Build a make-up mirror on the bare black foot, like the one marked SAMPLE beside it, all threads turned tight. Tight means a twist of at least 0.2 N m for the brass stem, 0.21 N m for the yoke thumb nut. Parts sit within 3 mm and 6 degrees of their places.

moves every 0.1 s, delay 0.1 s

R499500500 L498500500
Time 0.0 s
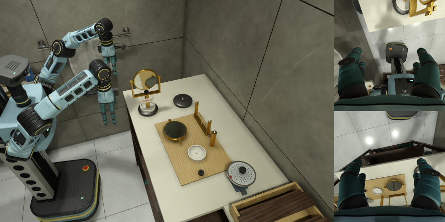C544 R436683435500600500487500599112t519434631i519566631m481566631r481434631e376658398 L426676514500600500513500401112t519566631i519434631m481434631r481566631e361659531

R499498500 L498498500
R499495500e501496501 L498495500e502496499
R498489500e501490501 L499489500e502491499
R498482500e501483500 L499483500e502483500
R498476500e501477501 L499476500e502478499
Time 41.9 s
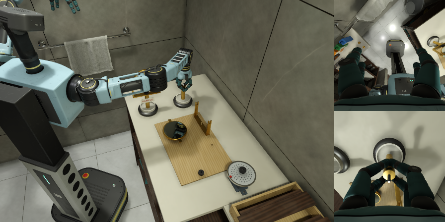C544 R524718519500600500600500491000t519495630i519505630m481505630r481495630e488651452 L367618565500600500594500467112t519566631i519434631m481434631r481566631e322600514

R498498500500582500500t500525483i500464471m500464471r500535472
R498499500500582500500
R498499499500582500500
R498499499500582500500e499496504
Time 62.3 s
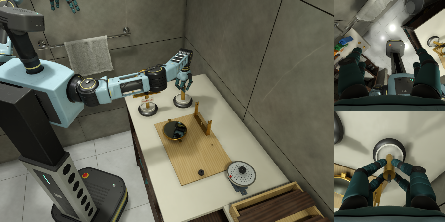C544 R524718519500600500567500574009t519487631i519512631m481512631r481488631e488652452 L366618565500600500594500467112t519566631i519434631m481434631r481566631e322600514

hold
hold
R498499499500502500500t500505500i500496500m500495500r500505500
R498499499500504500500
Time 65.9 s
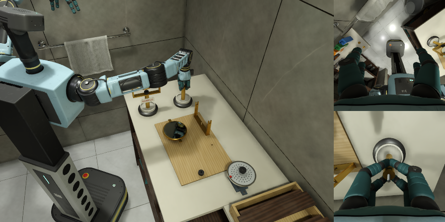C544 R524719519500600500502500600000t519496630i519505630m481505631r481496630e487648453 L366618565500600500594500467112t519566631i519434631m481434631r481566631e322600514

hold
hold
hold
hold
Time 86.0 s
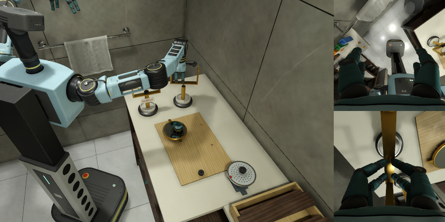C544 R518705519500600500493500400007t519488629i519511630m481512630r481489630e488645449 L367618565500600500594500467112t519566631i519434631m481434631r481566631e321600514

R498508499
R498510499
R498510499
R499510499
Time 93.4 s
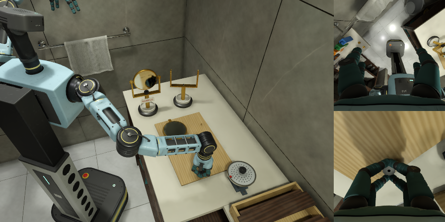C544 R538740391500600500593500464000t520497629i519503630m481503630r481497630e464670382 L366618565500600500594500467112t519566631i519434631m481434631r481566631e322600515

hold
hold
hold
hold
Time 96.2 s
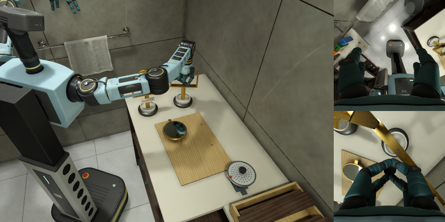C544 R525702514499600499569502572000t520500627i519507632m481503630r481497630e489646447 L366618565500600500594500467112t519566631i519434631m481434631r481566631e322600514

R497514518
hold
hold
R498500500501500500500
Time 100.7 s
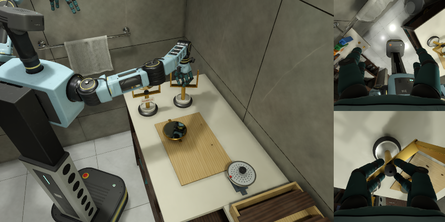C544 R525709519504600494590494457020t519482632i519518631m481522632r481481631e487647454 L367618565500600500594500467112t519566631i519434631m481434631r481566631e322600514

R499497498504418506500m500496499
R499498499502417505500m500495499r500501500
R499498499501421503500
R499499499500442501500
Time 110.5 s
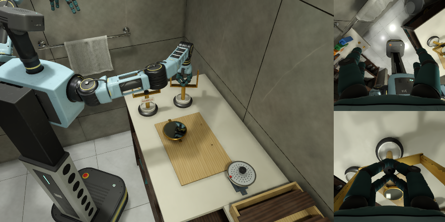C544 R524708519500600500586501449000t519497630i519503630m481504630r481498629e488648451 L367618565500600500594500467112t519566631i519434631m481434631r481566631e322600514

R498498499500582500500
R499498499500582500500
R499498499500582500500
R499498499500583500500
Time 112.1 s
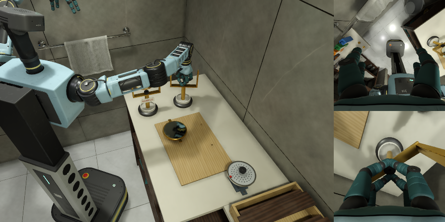C544 R525708519500600500449500586000t520497630i519504630m481506632r481500628e487645452 L367618565500600500594500467112t519566631i519434631m481434631r481566631e322600514

R498498500500578500500
R498498500500557500500
R498498500500534500500
hold
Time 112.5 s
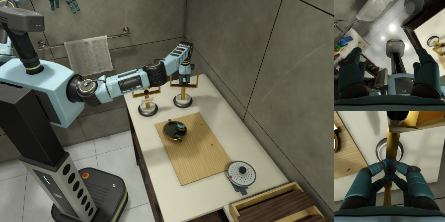C544 R524708519500600500505500600000t520497630i519504630m481506632r481501628e487645452 L367618565500600500594500467112t519566631i519434631m481434631r481566631e322600514

hold
Rm500461468
hold
R498498500500499500500m500461468r500529476
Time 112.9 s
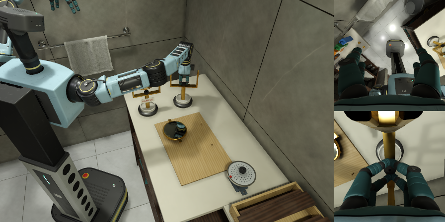C544 R524708519500600500509500600000t520497630i519504631m481506632r481501628e487645452 L367618565500600500594500467112t519566631i519434631m481434631r481566631e322600514

R498498500500497500500t499516490i500474481m500471479r500520486
R498498500500492500500t499500498i500494495m500492493r500500498
R498499500500481500500t499488501i500510500m500508499r500484503
R498498500500467500500t499486502i500513501m500511500r500483504
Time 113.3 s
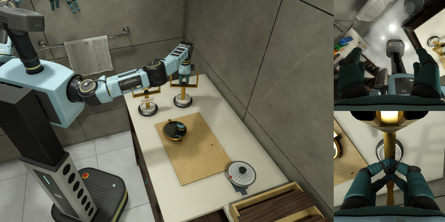C544 R525708519500600500498500600000t519491630i519506629m481508630r481495628e487645452 L367618565500600500594500467112t519566631i519434631m481434631r481566631e322600515

R498498499500449500500t499486502i500515502m500514502r500483504
R498499498500434500500t500493501i500511501m500508501r500486502
R499499498500424500500t500499500i500504500m500503500r500495500e499500503
R499499499500420500500i500501500r500500499
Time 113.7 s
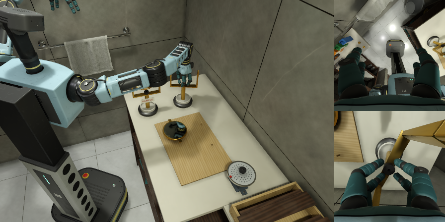C544 R524708519500600500435500576021t519482631i519519631m481518631r481480631e487645452 L366617565500600500594500467112t519566631i519434631m481434631r481566631e322600514

R499499500500418500500i500499500m500499500r500503500
R498499500500418500500r500502500
R498499499500417500500i500499500
R498499499500417500500
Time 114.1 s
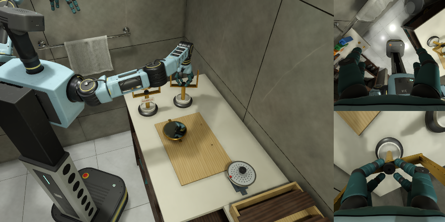C544 R524708519500600500400500498019t519483631i519518631m481517631r481483631e487646452 L366618565500600500594500467112t519566631i519434631m481434631r481566631e322600514

R499499498500417500500
R499499499500417500500
R498499499501417500500e500500501
R498499499501417500500
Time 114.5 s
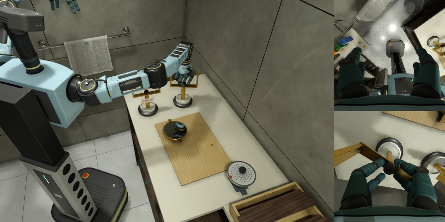C544 R524708519500600500439500421019t519483631i519517631m481517631r481483631e487647452 L367618565500600500594500467112t519566631i519434631m481434631r481566631e322600514

R498499499501417500500
R499499499500417500500
R499499499500418499500
R499499499500418499500
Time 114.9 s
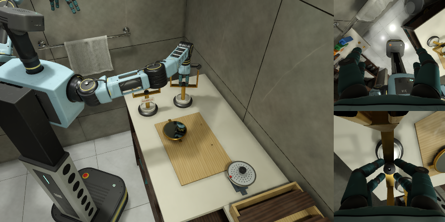C544 R524708519500600500512500401019t519483631i519517631m481517631r481483631e488647452 L366618565500600500594500467112t519566631i519434631m481434631r481566631e322600514

R498499499501417500500
R498499499500417500500e499499502
R498499499500417500500
R499499499500417500500
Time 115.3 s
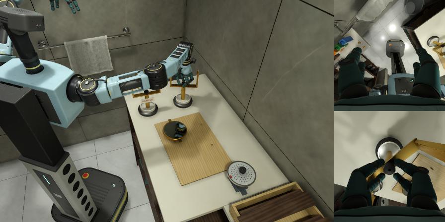C544 R524708519500600500585500447019t519483631i519517631m481517631r481483631e488647451 L367618565500600500594500467112t519566631i519434631m481434631r481566631e322600514

R499499499500417500500
R499499499500417500500
R499499499500417500500
R498499499500422500500
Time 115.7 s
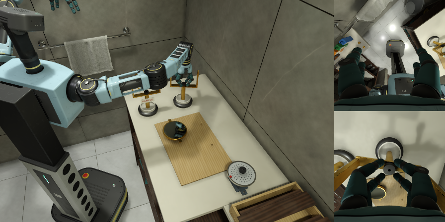C544 R525709519500600500594500533019t519483631i519517631m481517631r481483631e488648451 L366618565500600500594500467112t519566631i519434631m481434631r481566631e322600514

R498499499500442500500
R498499499500466500500
hold
hold
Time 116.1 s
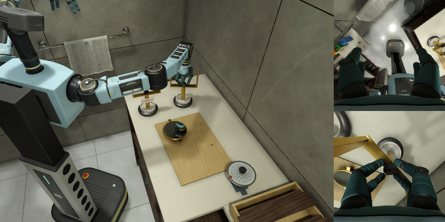C544 R524709519500600500567500574019t519483631i519517631m481517631r481483631e488649451 L366618565500600500594500467112t519566631i519434631m481434631r481566631e322600514

hold
hold
R498499499500502500500t500505500i500496500m500495500r500505500
R498499499500504500500
R498499499500506500500t500505500i500496500m500495500
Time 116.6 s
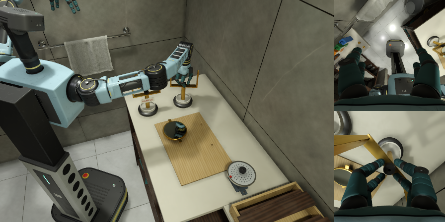C544 R524708519500600500567500575015t519485631i519516631m481515631r481485631e488649451 L366618565500600500594500467112t519566631i519434631m481434631r481566631e322600514

R499499499500507500500t500505500i500496500m500495500r500505500
R499499499500507500500t500505500i500496500m500495500r500505500
R499499499500510500500t500505500i500496500m500495500
R498499499500518500500t500505500i500495500m500494500r500505500
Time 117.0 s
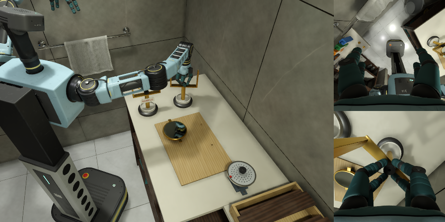C544 R524709519500600500573500569003t519492631i519511631m481509631r481491631e488649451 L366618565500600500594500467112t519566631i519434631m481434631r481566631e322600514

R498499499500529500500r500505500e499496504
R498499499500546500500i500495500
R498499500500562500500i500498499m500496498r500502499
R499499500500574499500t500512494i500484492m500481490r500516492
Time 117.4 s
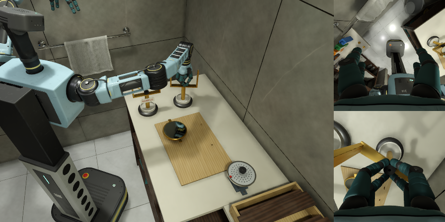C544 R524708519499600500591501542000t519493632i519508632m481508632r481493632e488648452 L366618565500600500594500467112t519566631i519434631m481434631r481566631e322600514

R499499499500580499500t500522487i500471480m500468478r500529480
R499499499500582499500t500527481i500463471m500461468r500537470
R498498499501582500500m500464470r500534472
R498498499500582500500t499524483i500467474r500533473
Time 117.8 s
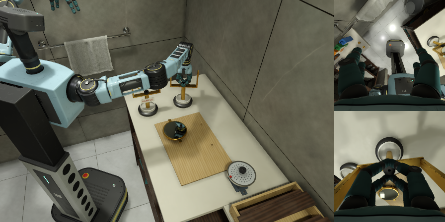C544 R524709519500600500587500450000t520497630i519504629m481503630r481497629e488648451 L367618565500600500594500467112t519566631i519434631m481434631r481566631e322600514

R498498499500582500500e499496504
R498498500500582500500
R498498500500583499500
R499498499500583499500
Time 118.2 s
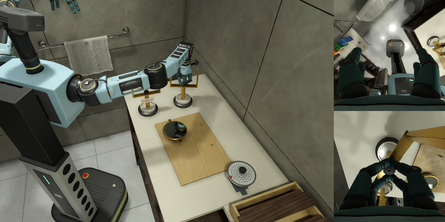C544 R524709519500600500527500404000t520497630i519504629m481504631r481498629e488647451 L367618565500600500594500467112t519566631i519434631m481434631r481566631e322600514

R499498499500583499500
R499498499500582500500
R499498499500582500500
R499498499500582500500
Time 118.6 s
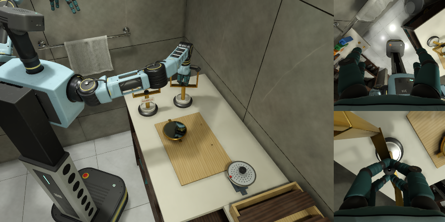C544 R524709519500600500443500418000t520497629i519504629m481504631r481498629e488647451 L366618565500600500594500467112t519566631i519434631m481434631r481566631e322600514

R498498499500583500500e499496505
R498498499500583500500
R498498499500583500500
R498498499500582500500
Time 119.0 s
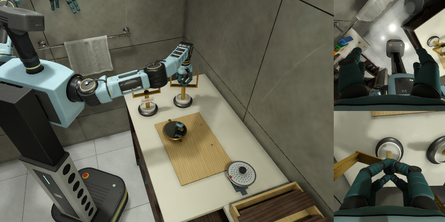C544 R525709519500600500400500504000t520498629i519504630m481504631r481498629e487646451 L367618565500600500594500467112t519566631i519434631m481434631r481566631e322600514

R498498499500582500500i500466473
R498498499500582500500
R498498499500582500500t499523485
R498498499500582500500e498495504
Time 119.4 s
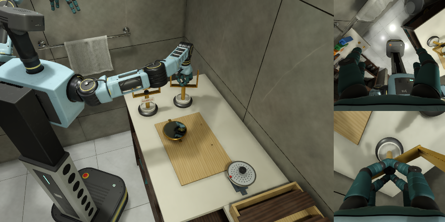C544 R525709519500600500431500573000t520498629i519505630m481504631r481498629e487646451 L367618565500600500594500467112t519566631i519434631m481434631r481566631e321600514

R498498499500579500500r500532474
R498498499500558500500
R498498500500534500500
Rt498523484
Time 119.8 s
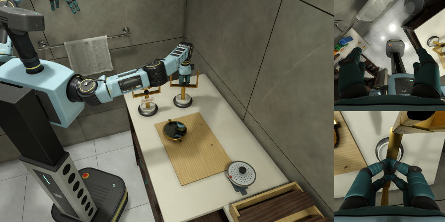C544 R525709519500600500501500600000t520498629i519505630m481505631r481498629e487644452 L367618565500600500594500467112t519566631i519434631m481434631r481566631e322600514

hold
Rt498521486i500469476m500465472r500529478
Rt498523484i500466472m500462468r500532474
Rt499523485i500466473m500463469r500531475
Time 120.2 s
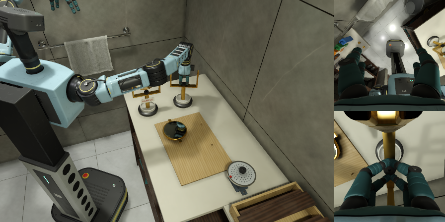C544 R525709519500600500509500600000t520498629i519505630m481505632r481499628e487644452 L367618565500600500594500467112t519566631i519434631m481434631r481566631e322600514

R498498500500497500500t499515490i500474482m500472479r500522484
R498498500500492500500t499499498i500494495m500493493r500502497
R498498500500481500500t499486502i500510501m500510499r500486502
R498498499500468500500t499485503i500513502m500513501r500485503
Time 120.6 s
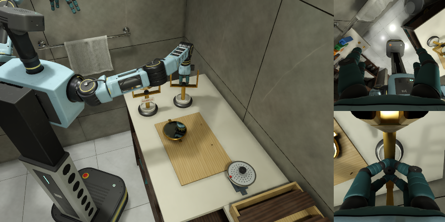C544 R525709519500600500498500600000t520491629i519507629m481507629r481493629e487644452 L367618565500600500594500467112t519566631i519434631m481434631r481566631e322600514

R498497498500450500500t499486503i500515503m500516503r500485503
R498499498500435500500t499493501i500509502m500509502r500490502
R499499498500425500500t499498500i500503500m500503500r500497500
R499499499500420500500t500501500
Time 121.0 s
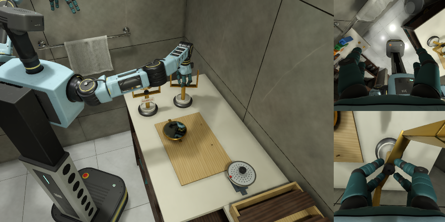C544 R524709519500600500444500583020t519482631i519518631m481518631r481481631e487645452 L366617565500600500594500467112t519566631i519434631m481434631r481566631e322600514

R499499499500418500500i500499500
R498499499500417500500r500501500
R498499499500417500500e499500503
R498499499500417500500
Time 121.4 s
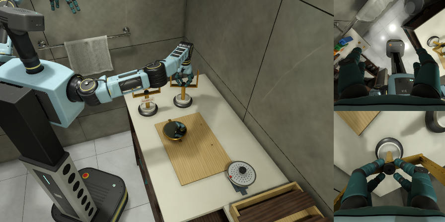C544 R524709519500600500400500509018t519483631i519517631m481517631r481482631e487646452 L366618565500600500594500467112t519566631i519434631m481434631r481566631e322600514

R498499499501417500500
R499499500501417500500
R499499499501417500500
R499499499500418499500
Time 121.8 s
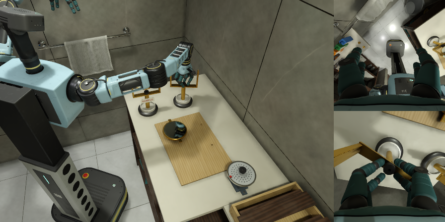C544 R524709519500600500439500421018t519483631i519517631m481517631r481483631e487647452 L367618565500600500594500467112t519566631i519434631m481434631r481566631e322600514

R498499499500418499500
R498498499500418499500e500501502
R498498499500417500500
R499499499500417500500
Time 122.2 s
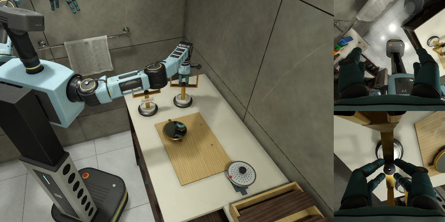C544 R524709519500600500511500401018t519483631i519517631m481517631r481483631e488647451 L366618565500600500594500467112t519566631i519434631m481434631r481566631e322600514

R499499499500417500500
R499499499500417500500
R498499499500417500500e499499502
R498499499500418500500
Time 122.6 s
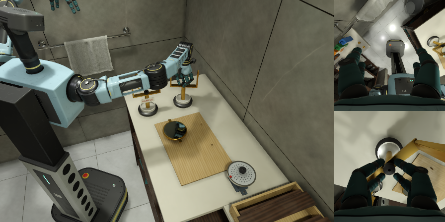C544 R524709519500600500590500457018t519483631i519517631m481517631r481483631e488648451 L367618565500600500594500467112t519566631i519434631m481434631r481566631e322600514

R498498499500418500500
R498499499500418500500
R499499499500417501500
R499499499500421501500
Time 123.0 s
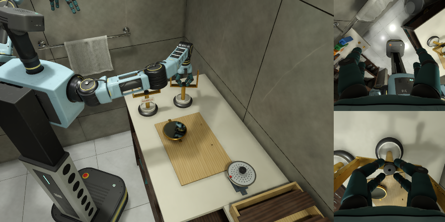C544 R524709519500600500595500532018t519483631i519517631m481517631r481483631e488648451 L366618565500600500594500467112t519566631i519434631m481434631r481566631e322600514

R499499499500442500500
R498499499500466500500
R498499499
hold
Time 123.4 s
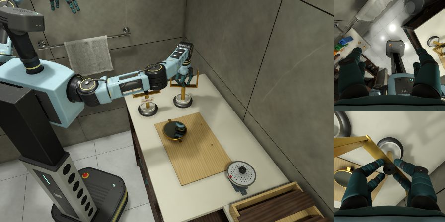C544 R524709519500600500567500574018t519483631i519517631m481517631r481483631e488649451 L366618565500600500594500467112t519566631i519434631m481434631r481566631e322600514

hold
hold
R498499499500502500500t500506500i500494500m500496500r500505500
R498499499500504500500
R498499499500506500500t500506500i500494500m500496500r500505500
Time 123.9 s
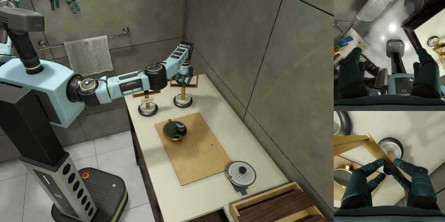C544 R524709519500600500567501574013t519486632i519515631m481516631r481485631e488649451 L366618565500600500594500467112t519566631i519434631m481434631r481566631e322600514

R499499499500506500500t500506500i500494500m500496500r500505500
R499499499500507500500t500506500i500494500m500496500r500505500
R499499499500510500500t500506499i500494499m500496500r500505500
R498499499500518499500m500496500r500505500
